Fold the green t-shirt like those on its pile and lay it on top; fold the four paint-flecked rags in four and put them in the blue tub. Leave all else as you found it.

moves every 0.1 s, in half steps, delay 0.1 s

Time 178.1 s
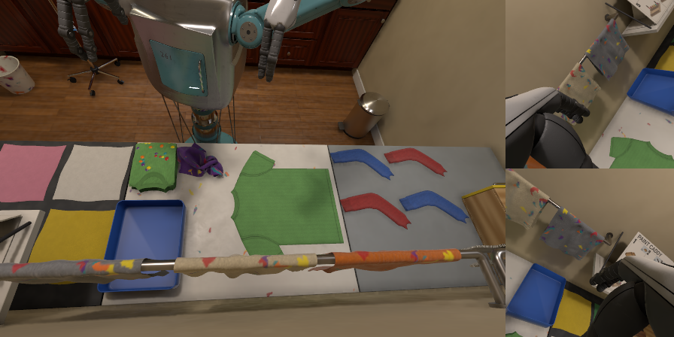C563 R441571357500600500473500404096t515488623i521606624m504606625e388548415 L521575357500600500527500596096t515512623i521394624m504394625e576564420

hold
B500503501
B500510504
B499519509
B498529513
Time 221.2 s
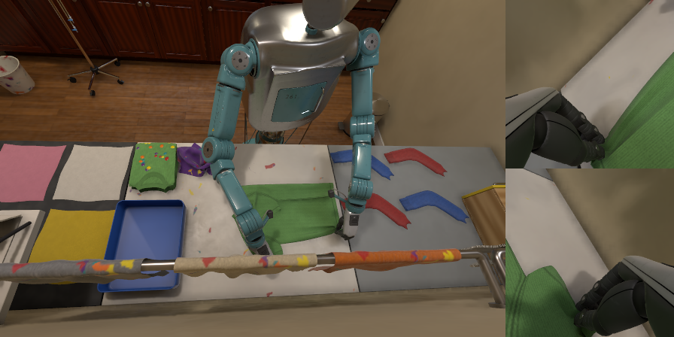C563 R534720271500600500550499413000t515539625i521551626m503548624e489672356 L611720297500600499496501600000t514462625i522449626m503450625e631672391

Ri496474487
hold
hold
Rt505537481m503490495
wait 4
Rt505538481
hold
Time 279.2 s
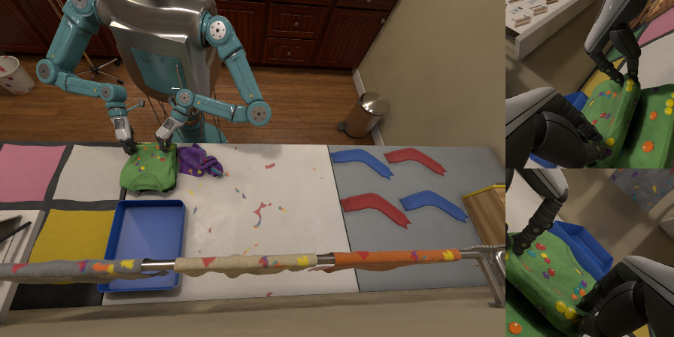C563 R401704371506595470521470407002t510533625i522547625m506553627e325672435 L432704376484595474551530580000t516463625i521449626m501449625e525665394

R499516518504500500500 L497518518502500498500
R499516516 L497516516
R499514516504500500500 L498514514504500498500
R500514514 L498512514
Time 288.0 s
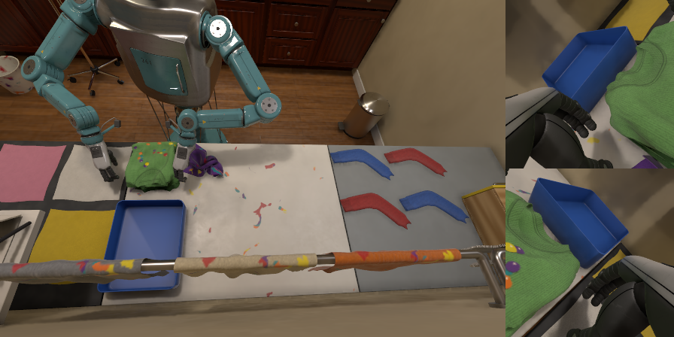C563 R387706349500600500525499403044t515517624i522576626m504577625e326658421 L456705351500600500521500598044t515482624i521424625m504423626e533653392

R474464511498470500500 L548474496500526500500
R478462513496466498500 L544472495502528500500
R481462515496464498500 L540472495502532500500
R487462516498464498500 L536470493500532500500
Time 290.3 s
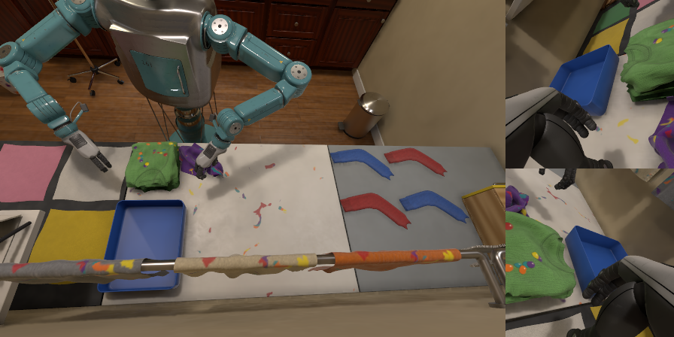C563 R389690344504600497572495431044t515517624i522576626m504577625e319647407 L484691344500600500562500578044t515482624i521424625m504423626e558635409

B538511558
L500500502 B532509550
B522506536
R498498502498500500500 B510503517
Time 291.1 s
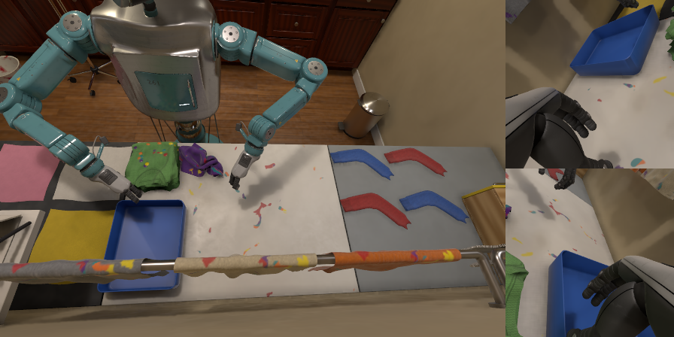C563 R415690321505600497583495445044t515517624i522576626m504577625e333647375 L509691339500600500547500588044t515482624i521424625m504423626e568635414

hold
hold
R498494500504504498500t500501500i500498500m500498500 L498494496502496504500t500498500i500501500m500502500
R498486498508510496500t500503500i499497499m500499500 L496488490504492508500t500495500i500502500
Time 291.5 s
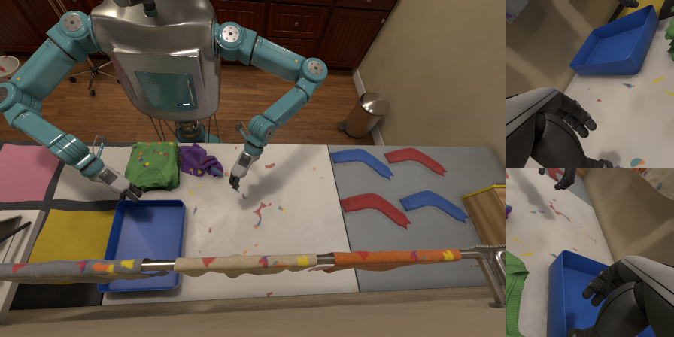C563 R415690321505600497583495445044t515517624i522576626m504577625e333647375 L509691339500600500547500588044t515482624i521424625m504424626e568635414

R498482496510512494500t501511499i499492499m501497500 L494482488504490508500t500491499i500505500m500503499
R498482496512512492500t500502500i500498500m500499500 L492480488506490510500t499500500i500501500m500501500
R496480496512514490500t500499500i500502500m500499500 L492478486506488512500t500503500
R496478496512516490500 L495478484506488512500
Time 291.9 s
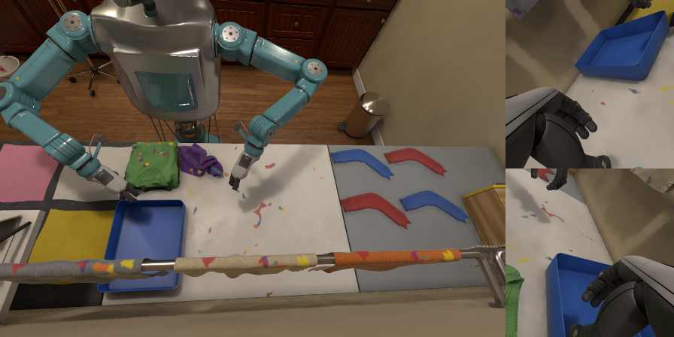C563 R415687320509599504578495438035t516523624i521571625m504574625e333646375 L507687336492600503540500591036t515478624i521427625m504426625e567635412

R496476496512518490500 L493478482504486512500
R496474494514518490500 L491476482504486512500
R496474492514518488500 L491476482506486514500
R496474492512520488500 L491474480506484514500
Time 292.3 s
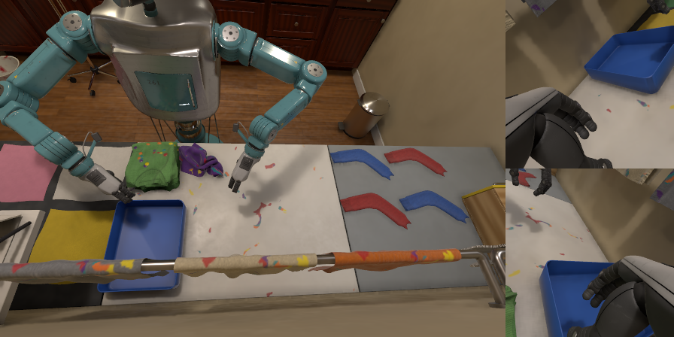C563 R414682320517598512569497428039t515520624i521574625m504574625e332645375 L505682333483598505531500595041t515481624i521425625m504426626e567635410

R494472490512522488500 L491472478503482516500
R496472490512522486500 L489472478503482516500
R496472488513522484500 L489472476503482516500
R496470488511522484500 L489470476501482516500
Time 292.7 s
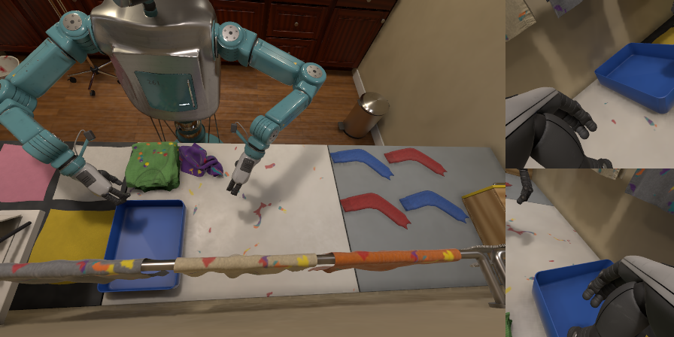C563 R414676318529594518557498418039t515520624i521574625m504574625e331644375 L503676328471596506519500598041t515481624i521425625m504426626e565635407

R496470488510524486500 L487470476501482516500
R496470488508526486500 L487470474501480516500
R496470486509526484500 L485470471501480516500
R496470486509526484500 L485470471499480516500
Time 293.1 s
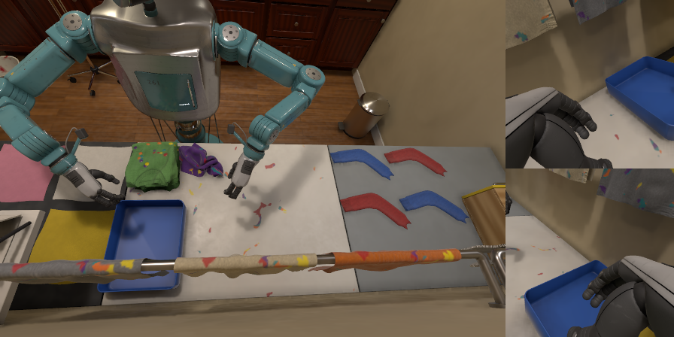C563 R414669315542589518541499409039t515520624i521574625m504574625e330643376 L500670322460591502505500600041t515481624i521425625m504426626e564635403

R497468484507526484500 L485470471499480516500
R497468484505526484500 L485468471499480516500
R497468484505526484500 L483468471497480516500
R497468484504528486500e492490504 L483468469498478514500
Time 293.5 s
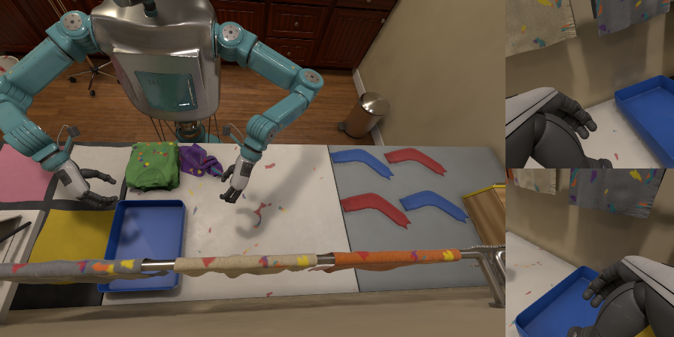C563 R414663312553583514525500403039t515520624i521574625m504574625e329642377 L496664317451587497492500600041t515481624i521425625m504426626e562635401

R499468484502528486500 L483470469498478514500
R501470484500528486500 L483470469496478514500
R501470484500528486500 L483470469496478514500e487496478
R501470482500528488500 L481470467496480514500
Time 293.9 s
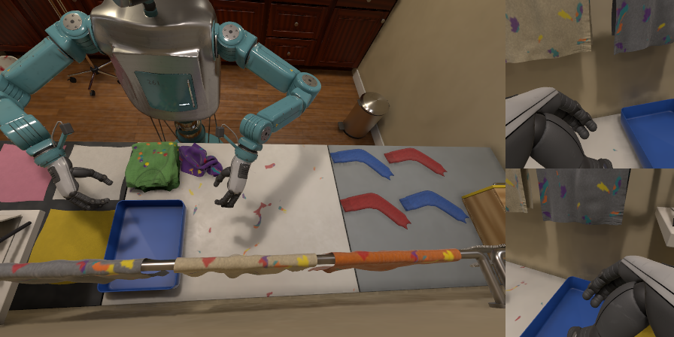C563 R413655308565576502503500400039t515520624i521574625m504574625e328641377 L492656309442580485475500597041t515481624i521425625m504426626e559635395

R501468478498528490500 L481470467496480512500
R501468476498528490500 L479470467496480512500
R501470476498528490500 L479470467496478512500
R503472474498526490500 L481472467496478510500
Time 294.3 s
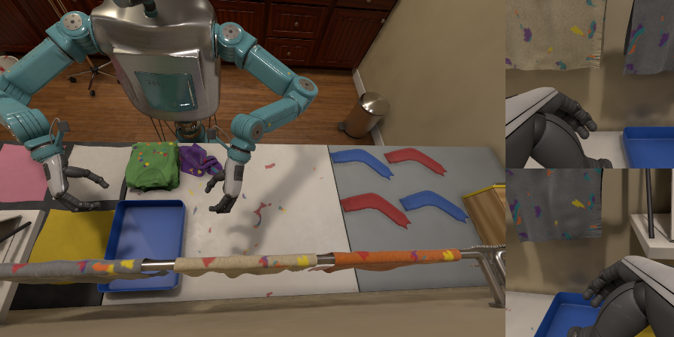C563 R414649303569571488483500402040t515520624i521574625m504574625e330640375 L488650302438574474461500592041t515481624i521425625m504426626e555635389

R503474472496526490500 L481474467494480510500
R503474470496526490500 L479474465494480510500
R503474468496526492500 L479474467494480508500
R503474468496526494500 L479474467494482508500
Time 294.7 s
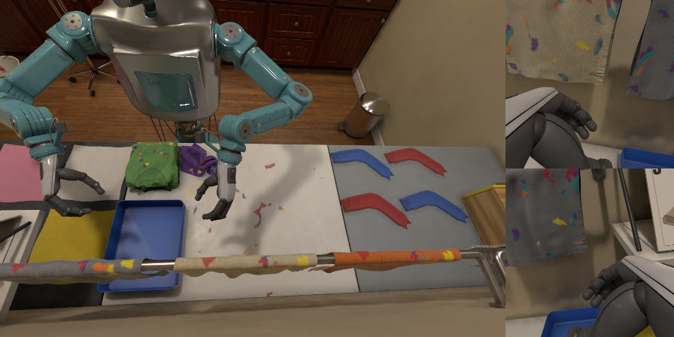C563 R414643296571565473464500407040t515520624i521574625m504574625e335640371 L483644294438569462448500585041t515481624i521425625m504426626e548635382

R503474470496524494500e527488481 L481476467494482508500
R505476470496524494500 L481478469496482508500
R505478470498524494500 L481478471496482506500
R505480470498522496500 L481480471494484506500
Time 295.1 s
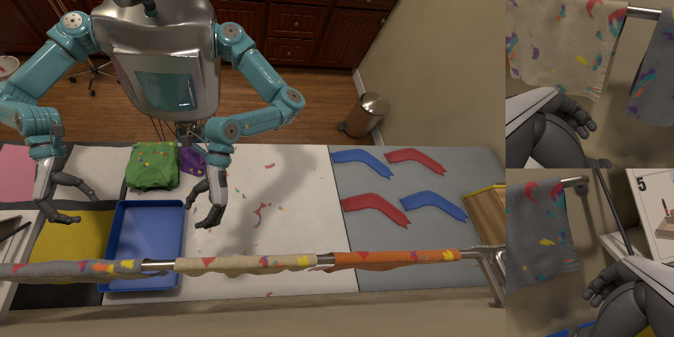C563 R415637289568561459448500414040t515520624i521574625m504574625e341638367 L480639287440564452437499578041t515481624i521425625m504426626e541635376

R503480470496520496500 L481480471494484504500
R503482472496520498500 L483482473496486504500
R505484474498518498500 L485482475496486504500e469488479
R505484476498518498500 L485484475496488504500e473488483
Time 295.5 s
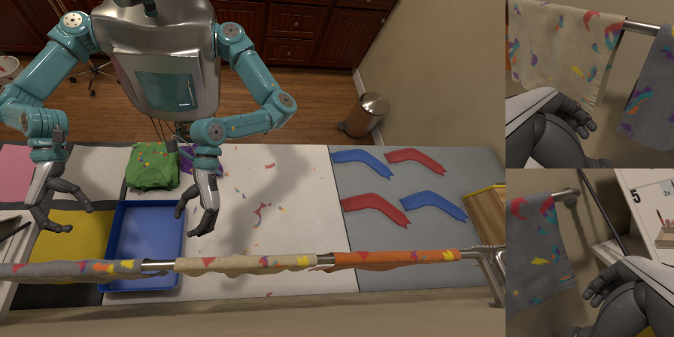C563 R416633283562559449436500423040t515520624i521574625m504574625e348636364 L476635281444560443429500570041t515481624i521425625m504426626e534633372

R505484478498516498500 L487486478496488504500
R503486480498514498500 L489488482498490502500
R502492488 L492492490498494502500
hold
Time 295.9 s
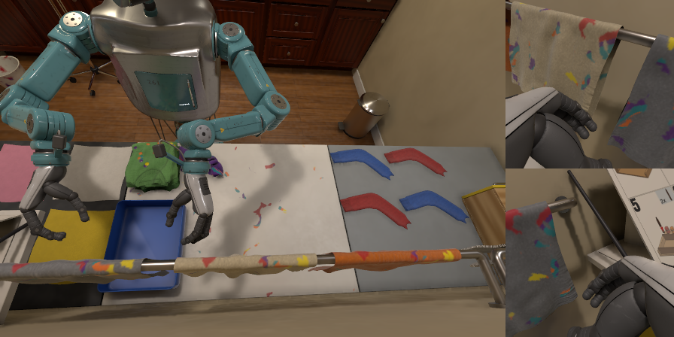C563 R416630278558558442429500429040t515520624i521574625m504574625e352635362 L474632277447558438424500565041t515481624i521425625m504426626e530632369

hold
hold
hold
R496502492 L500504492
R493504484 L500506486
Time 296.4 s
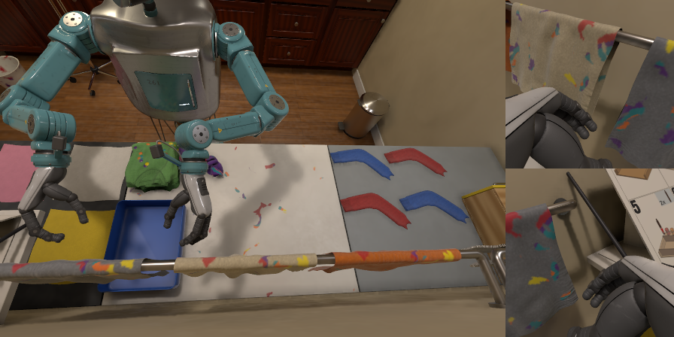C563 R416630277557557441428500430040t515520624i521574625m504574625e353635361 L474632276447557437423500564041t515481624i521425625m504426626e529632369

R489506478 L501508480
R489508476 L501510478
R491510474 L501512476
R495512472 L499514474
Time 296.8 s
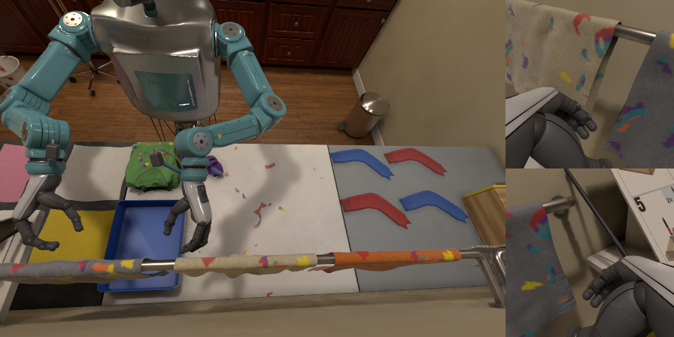C563 R414632272557557442429500430040t515520624i521574625m504574625e354635361 L474634272447557437423500564041t515481624i521425625m504426626e527633368

R495512470 L499514474
R497512470e512494494 L499514474
R499512470e514492494 L497514476
R501512470 L495514476
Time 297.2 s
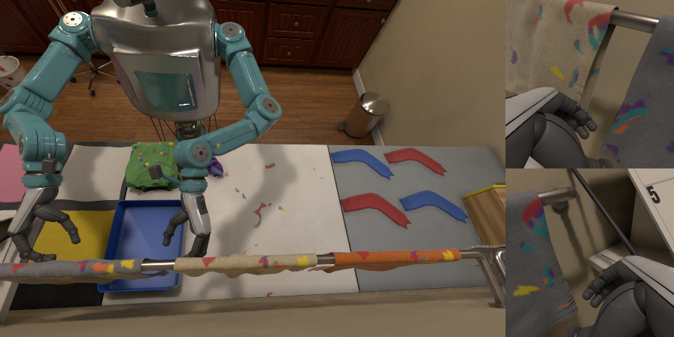C563 R413634266557557442429500430040t515520624i521574625m504574625e356634360 L473637266447557437423500564041t515481624i521425625m504426626e523633366

R505514472 L491516478
R507516474 L489516478
R511514476 L487514482
R515512480 L487512484
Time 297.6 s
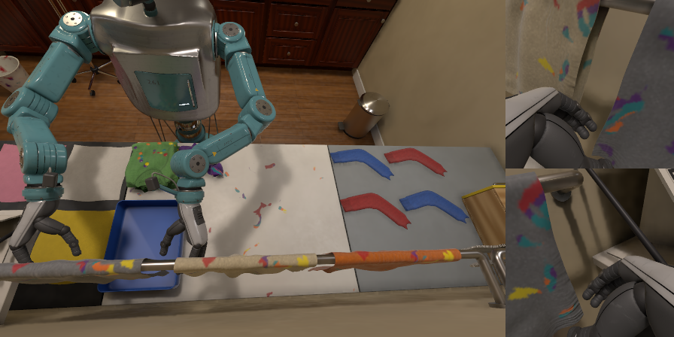C563 R415637260558557442429500430040t515520624i521574625m504574625e361634359 L471640262447557437423500564041t515481624i521425625m504426626e518634365

R513510482 L486512486
R510510486 L488510488
R506506492
hold
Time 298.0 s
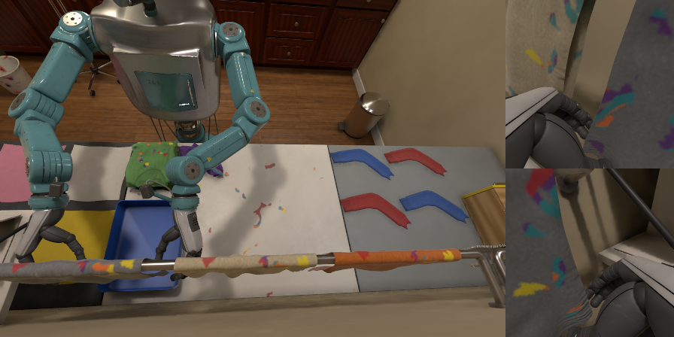C563 R417639257557557442429500430040t515520624i521574625m504574625e365634359 L468642259447557437424500564041t515481624i521425625m504426626e515634364

hold
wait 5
L500498498
hold
hold
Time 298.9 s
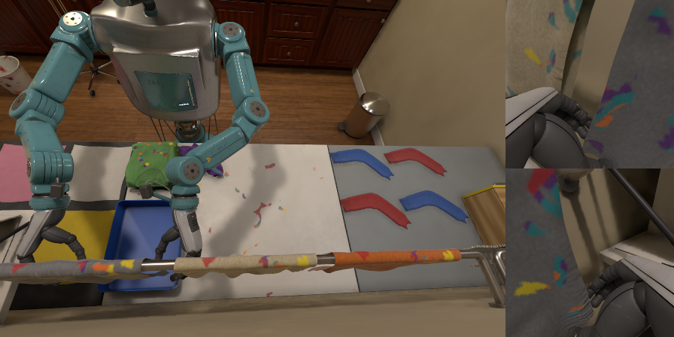C563 R417639257557557441429500430040t515520624i521574625m504574625e365634359 L469642259447557437423500564041t515481624i521425625m504426626e515634364

hold
Rt500504500i500496500m500495500 Lt500495500i500505500m500506500
hold
Ri500496500m500495500 Lt500495500i500505500m500506500
Rt500503500i500496500m500495500 Lt500496500i500505500m500506500
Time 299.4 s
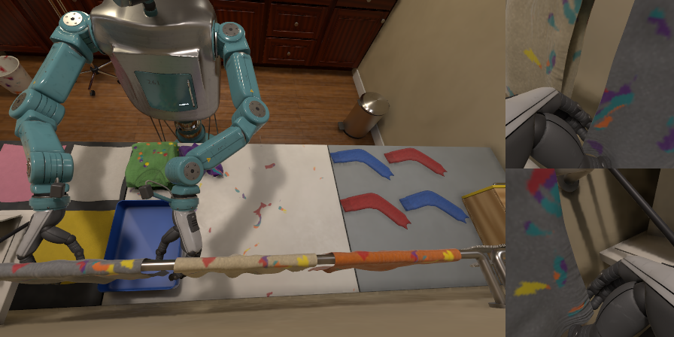C563 R417639257557557441428500430032t515523624i521571625m504570625e365634359 L469642259447557437423500564031t515477624i521430625m504431626e515634364

Rt500503500i500496500m500495500 Lt500496500i500505500m500506500
Ri500496500m500495500 Lt500496500i500505500m500506500
Rt500503500i500496500m500495500 Lt500496500i500505500m500506500
Rt500503500i500496500m500495500 Lt500496500i500505500m500506500
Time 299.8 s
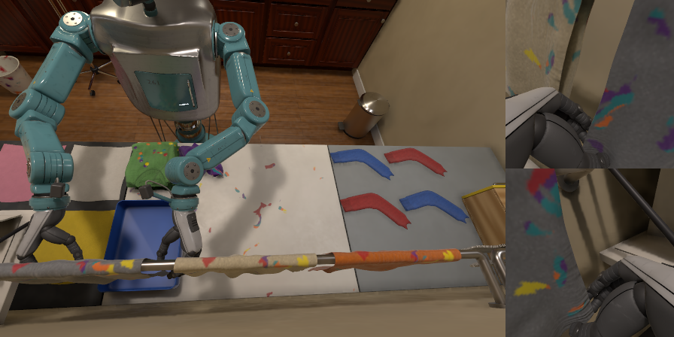C563 R417639257557557441428500430024t515526624i521566625m504564625e365634359 L469642259447557437423500564020t515472624i521436625m504439626e515634364

Rt500503500i500496500m500495500 Lt500496500i500505500m500506500
Rt500504500i500496500m500495500 Lt500496500i500505500m500506500
Ri500496500m500495500 Lt500495500i500505500m500506500
Rt499504500i500496500m500495500 Lt500495500i500505500m500506499
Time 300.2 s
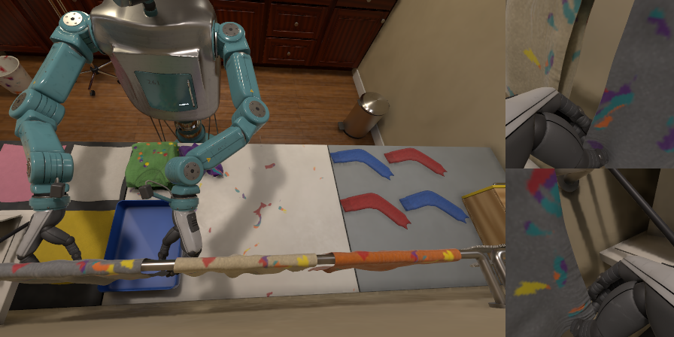C563 R417639257557557441429500430014t516530624i521561625m504557625e365634359 L469642259447557437423500564009t515468624i521442626m504446626e515634364

Rt499504500i500496500m500495500 Lt500495500i500506500m500506499
Rt500504500i500496500m500495500 Lt500495500i500506500m500506500
Rt500504500i500496500m500495500 Lt500495500i500506499m500504500
Rt500504500i500496500m500495500 Lt499494500i500506499
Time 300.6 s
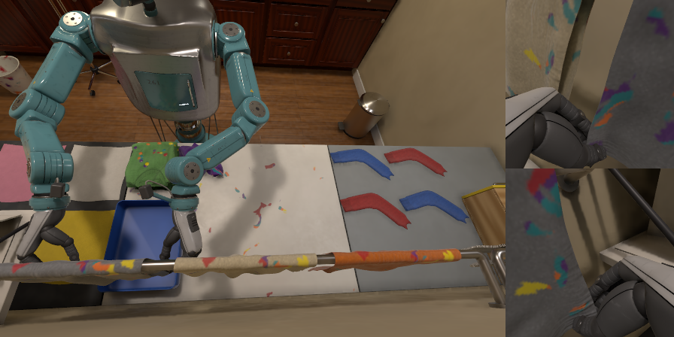C563 R417639257557557441429500430005t515534624i521556625m504551626e365634359 L469642259447557437423500564000t516464625i521448626m504452626e515634364

Rt500504500i500495500m500495500 Lt499493499i500505498
Rt500504500i500495500 Lt500491497i500506498m501504498
Rt500504500i500495500 Lt502477491i499514494m501509495
Rt500505500i500494499 Lt503466483i497522489m501513492
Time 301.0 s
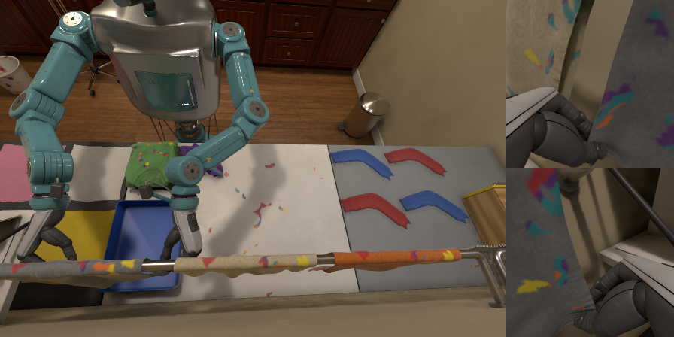C563 R417639257557557441429500430000t515537625i521552626m504548626e365634359 L469642259447557437423500564000t517462625i522449626m504452626e515634364

Rt500506499 Lt503463481i496524487m501513492
Rt500507499 Li495524488m501510494
Rt501516495i499489496m501495497 Lt503465481
Rt503528488i498480491m501491494
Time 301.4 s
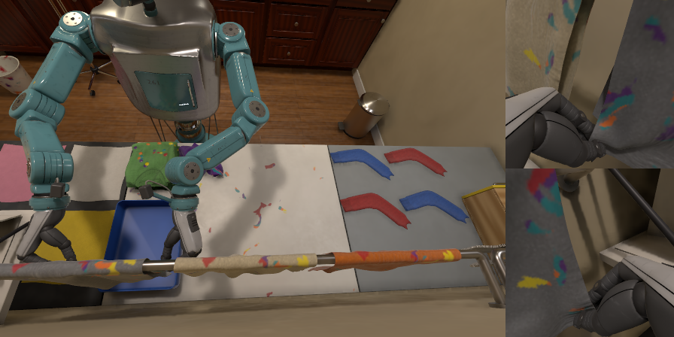C563 R417639257557557441429500430000t515538625i522552626m504547626e365634359 L469642259447557437423500564000t516460625i521449626m504456624e515634364

Rt505537480i496473486m501487492 Li497525487
hold
Rm502491495 Lt504464481
Rt504536481
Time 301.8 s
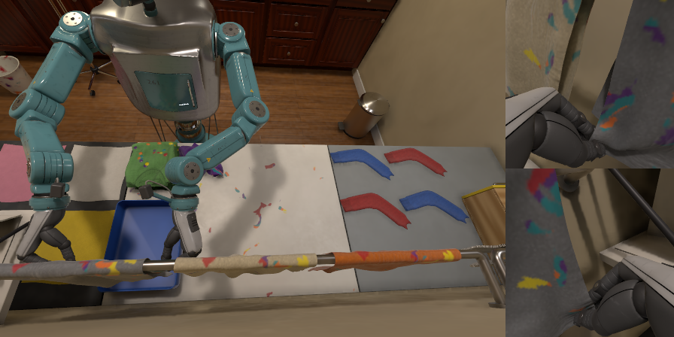C563 R417639257557557441429500430000t516539625i522551626m505543624e365634359 L469642259447557437423500564000t516460625i521449626m504457624e515634364

hold
hold
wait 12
R500494512 L500492514
R501486526500498500500 L499486528500502500500e526494505
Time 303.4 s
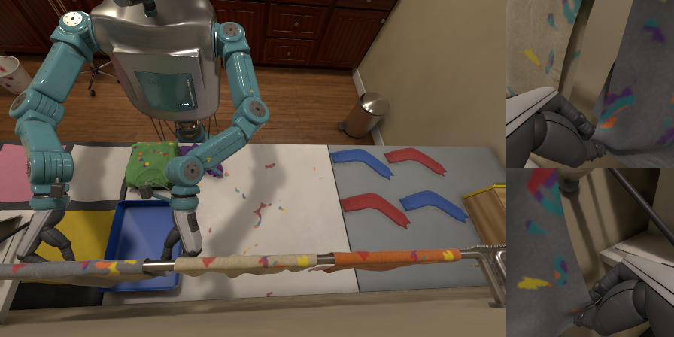C563 R417639257557557441429500430000t516539625i522551626m504543623e365634359 L469642259447557437423500564000t516460625i521449626m504457624e515634364

R499484532 L499480534500504500500
R501484532500496500500 L499480532
R501486532 L499482532500504500500
R499486530500496500500 L499484530
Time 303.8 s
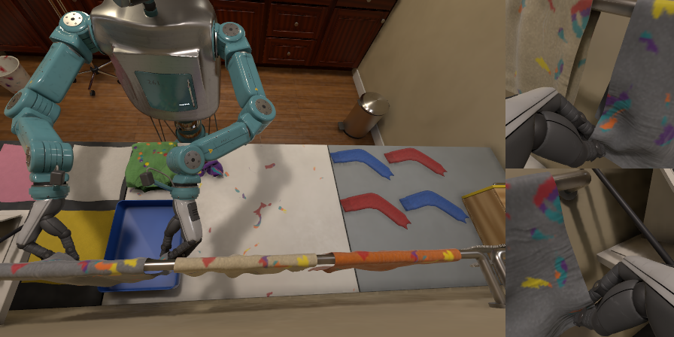C563 R417636263558557442430500429000t516539625i522551626m504543623e360635359 L468638265446557438424500565000t516460625i521449626m504457624e520633365

R499490520e482494503 L499490520
hold
hold
hold
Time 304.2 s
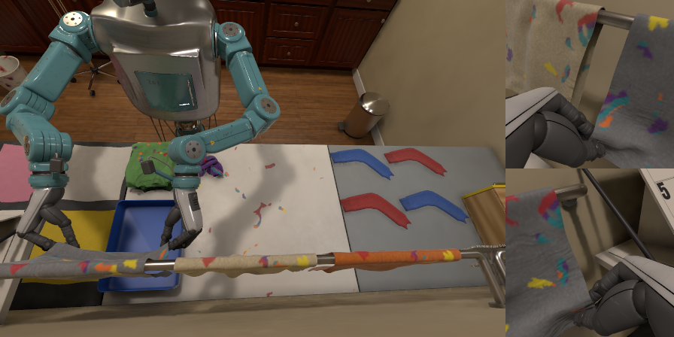C563 R417634268559557443431500428000t516539625i522551626m504543623e357634360 L468636269446557439425500566000t516460625i521449626m504457624e523633366

hold
hold
hold
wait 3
R500492512 L500492512500502500500
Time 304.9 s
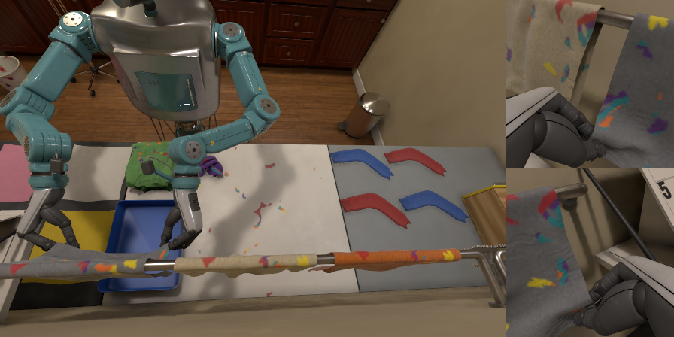C563 R417634268559557443431500428000t516539625i522551626m504543623e357634360 L468636269445557439425500566000t516460625i521449626m504457624e523633366

R499486526 L499484526
R499480538 L499476538
R499478544500498500500 L501474544
R498476548 L498474548500502500500
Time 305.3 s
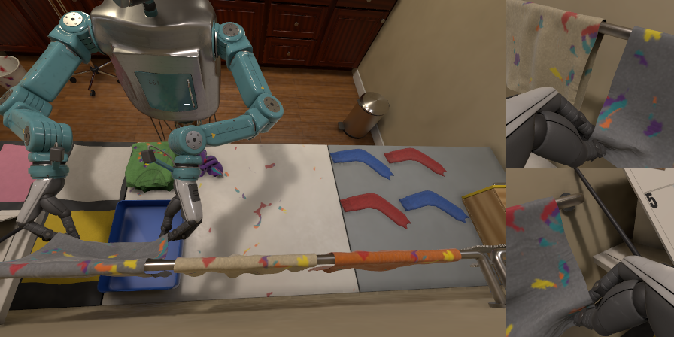C563 R417630275560557443431500427000t516539625i522551626m504543623e354634361 L468631276445557439426500567000t516460625i521449626m504457624e526632367

R496474552502498500500 L498474550e526486511
R498472554502496500500 L498472554502504500500
R498472558 L500470558
R498474560500496500500e476488507 L500472560500504500500
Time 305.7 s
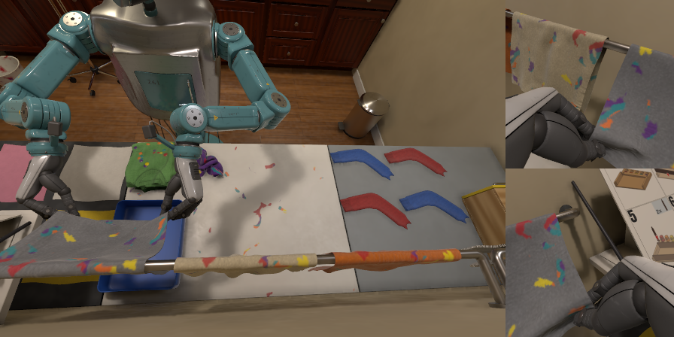C563 R417625286561557445433500426000t516539625i522551626m504543623e349633363 L468626288444557440427500568000t516460625i521449626m504457624e532630370

R498476562 L498472560500504500500
R500480564504496500500 L498474562502504500500
R500482568506494500500 L498474564504504500500
R502484570508492500500t501530483 L500476562506504502500e514480508
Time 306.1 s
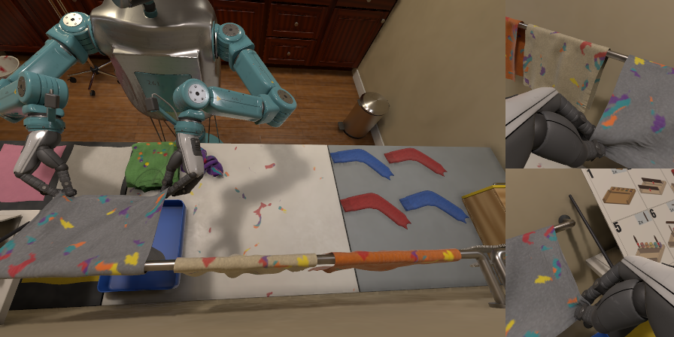C563 R416620296562557446433501425000t520546623i524560628m504540622e346631364 L467621299442557442429499570000t516460625i521449626m504457624e535629371

R502486572510494498500 L500474562508504504500
R496476562508496496500t502524486 L498476560510504504500
R496484550510496498500 L498484550510504502500
R497486544510496498500e490482504 L499486544510506502500
